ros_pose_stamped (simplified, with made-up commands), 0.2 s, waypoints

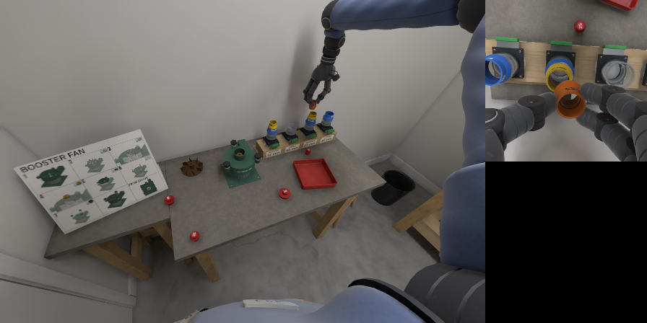R 932 -519 1076, 1 2 -100, -20 98 1, 20, tips 0 -20 176, 15 23 178, -15 22 178. Base. Camera 137 -20 1536, 68 -11 -73, -16 -99 0
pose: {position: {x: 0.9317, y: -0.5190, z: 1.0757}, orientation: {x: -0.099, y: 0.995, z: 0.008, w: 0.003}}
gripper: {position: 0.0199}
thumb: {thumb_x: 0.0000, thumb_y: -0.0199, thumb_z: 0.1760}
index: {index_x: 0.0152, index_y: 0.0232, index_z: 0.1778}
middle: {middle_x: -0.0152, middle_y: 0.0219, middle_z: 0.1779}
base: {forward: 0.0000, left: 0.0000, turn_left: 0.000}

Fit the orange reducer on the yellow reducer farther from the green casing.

pose: {position: {x: 0.9326, y: -0.5315, z: 1.0629}, orientation: {x: -0.099, y: 0.995, z: 0.005, w: 0.004}}
gripper: {position: 0.0054}
thumb: {thumb_x: 0.0000, thumb_y: -0.0025, thumb_z: 0.1688}
index: {index_x: 0.0152, index_y: 0.0077, index_z: 0.1728}
middle: {middle_x: -0.0152, middle_y: 0.0081, middle_z: 0.1732}
